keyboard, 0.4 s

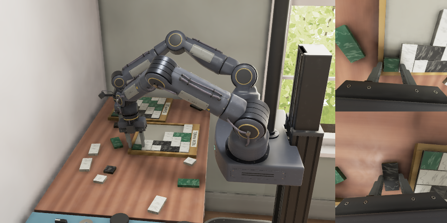R -234 845 1591, 0 100 0, -1 0 100, 39. L -147 832 1366, 12 99 -2, 98 -12 -13, 46. Base. Camera 864, -1 44 90, 100 2 0

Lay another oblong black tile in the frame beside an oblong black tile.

R> d6 r32 s5 x10 L> d8 r19 s9 q4 z5
